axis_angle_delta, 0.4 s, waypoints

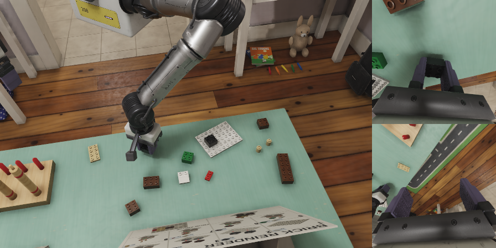R 543 94 295, 0 0 -100, 0 -100 0, 94. L 411 439 46, 0 0 -100, 14 -99 0, 30. Base. Camera 775 846 805, -51 -36 -78, -52 85 -5

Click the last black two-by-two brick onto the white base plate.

right position: 0.0 0.0 0.0; rotation: -0.83 0.55 0.03 0.1
left position: -9.9 9.6 2.0; rotation: -0.01 0.02 1.00 28.6; gripper: 0.1
base: 0.0 0.0 0.0
